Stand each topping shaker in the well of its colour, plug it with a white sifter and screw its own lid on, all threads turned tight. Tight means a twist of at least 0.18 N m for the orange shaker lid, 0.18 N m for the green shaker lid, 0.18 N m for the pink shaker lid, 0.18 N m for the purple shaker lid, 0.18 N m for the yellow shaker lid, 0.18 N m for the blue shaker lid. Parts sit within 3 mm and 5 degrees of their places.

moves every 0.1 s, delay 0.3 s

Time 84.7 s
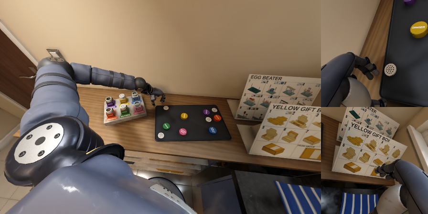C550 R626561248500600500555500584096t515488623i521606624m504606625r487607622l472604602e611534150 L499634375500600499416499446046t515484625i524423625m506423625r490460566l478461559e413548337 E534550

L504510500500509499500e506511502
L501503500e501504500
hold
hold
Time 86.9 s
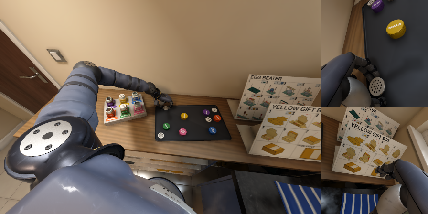C550 R626561248500600500555500584096t515488623i521606624m504606625r487607622l472604602e611534150 L511649377500600500403500475038t515482625i524428625m506429625r490460566l479461560e428556344 E534550

Lt500495499i499501500m500501500
Lt501490498i499503498m500503498r500500499l500500499
Lt501485497i499504498m500504498r500500497l501500497
Lt502483496i499506498m500506497
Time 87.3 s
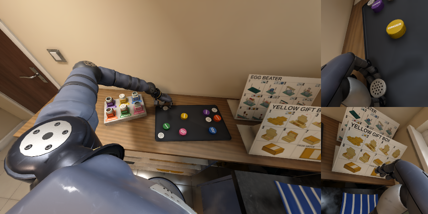C550 R626561248500600500555500584096t515488623i521606624m504606625r487607622l472604602e611534150 L511649377500600500403500475031t515480625i524434626m506434626r490460566l479461560e428556344 E534550

L500499500t502484497m500506498r500500497l501499497
L500489500500496500500r500500497l501499497
L497477500500492500500
L491467500500486500500t501486497i499507498r500500497l500500498e480482493
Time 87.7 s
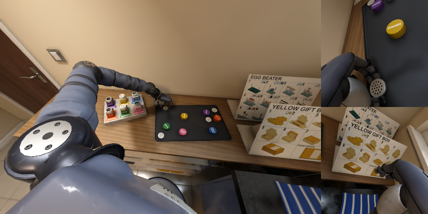C550 R626561248500600500555500584096t515488623i521606624m504606625r487607622l472604602e611534150 L511649377500600500403500475030t515479624i524434625m506434625r490460564l479461557e428556344 E534550

L483461500500481500500e468488486
L471461501500479500500r499500497l500500498e461492480
L458466502500478500500e456494474
L446477503500478500500e454497468
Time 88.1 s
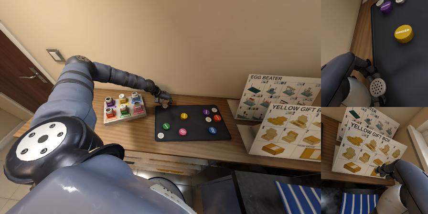C550 R626561248500600500555500584096t515488623i521606624m504606625r487607622l472604602e610534150 L509640377500600500407500464030t515478624i524433625m506434625r491460560l479460554e423550342 E534550

L439486503500478500500r500499499l500499499
L436491503500478500500
L435494503500478500500
L435495503499477500500r500499499l500499499
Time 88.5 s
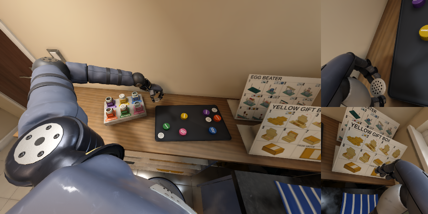C550 R626561248500600500555500584096t515488623i521606624m504606625r487607622l472604602e611534150 L491626378500600500423500436030t515478624i524433625m506434625r490460558l479460552e405548331 E534550

L435495504499477500500
L435495503500478501500e478505460
L435495503500478501500t500486497r500498499e480507460
L435496503500478500500
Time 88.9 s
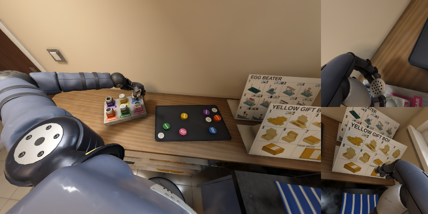C550 R626561248500600500555500584096t515488623i521606624m504606625r487607622l472604602e611534150 L463623379501600500450501413030t515478624i524433625m506434625r490459557l478459551e388549313 E534550

L435497504500478500500
L442500503500478501500
L451503503500479501500e496505485
L465508502500481500500
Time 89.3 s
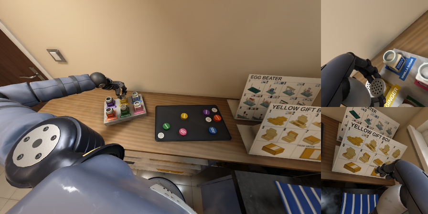C550 R626561248500600500555500584096t515488623i521606624m504606625r487607622l472604602e611534150 L434620380501600500482501402030t515478624i524433625m506433625r490457556l478458551e379551296 E534550

L478511502500484500500
L490509501500491501500
L498504500500497501500
L501500500
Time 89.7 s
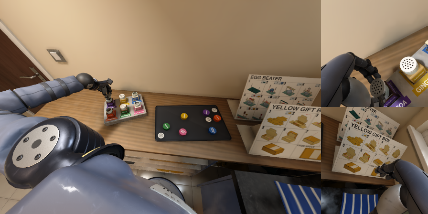C550 R626562248500600500555500584096t515488623i521606624m504606625r487607622l472604602e611534150 L412622381501600500514500401030t514478624i524433625m506433625r490457556l478458551e377553288 E534550

hold
hold
hold
L500501501
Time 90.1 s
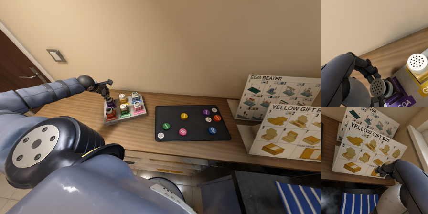C550 R626562248500600500555500584096t515488623i521606624m504606625r487607622l472604602e611534150 L409624381500600500522500403030t514478624i524433625m506433625r490457556l478458551e377553289 E534550

L499502502
L499504502
L500505501
L500505501
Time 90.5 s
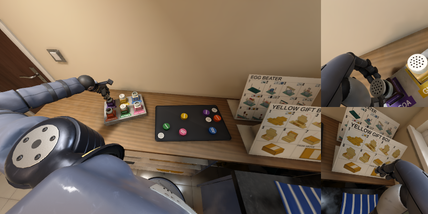C550 R626562248500600500555500584096t515488623i521606624m504606625r487607622l472604602e611534150 L409625382500600500522500402030t514478624i524433625m506433625r490457556l478458551e378553289 E534550

L500505500
L500505500
L500505500t502486497m500507497
L500505500
